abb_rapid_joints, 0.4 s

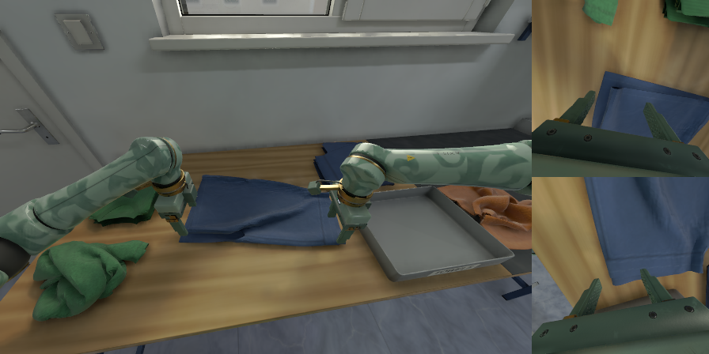R joints 107 45 -110 116 -117 88 -48, 442 -192 66, 1 1 -100, 100 4 1, 68. L joints 66 44 -57 111 119 -134 19, 469 219 72, 2 0 -100, 100 5 2, 85. Torso joints 289. Base. Head 0 42. Camera 169 0 491, 74 0 -67, 0 -100 0
T_ROB_R: MoveAbsJ [107.5,45.2,-110.2,116.0,-117.3,88.0,-48.0], vmax, fine, tool0;
T_ROB_R: g_MoveTo 68.4;
T_ROB_L: MoveAbsJ [66.4,43.7,-56.6,110.7,119.2,-133.6,19.1], vmax, fine, tool0;
T_ROB_L: g_MoveTo 85.0;
Set_torso [289.1];
Set_base [0.0,0.0,0.0];
Set_head [0.0,42.0];

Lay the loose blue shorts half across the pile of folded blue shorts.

T_ROB_R: MoveAbsJ [107.5,45.9,-110.5,117.7,-117.6,88.4,-47.0], vmax, fine, tool0;
T_ROB_L: MoveAbsJ [66.4,44.5,-57.3,112.0,120.3,-133.2,20.0], vmax, fine, tool0;
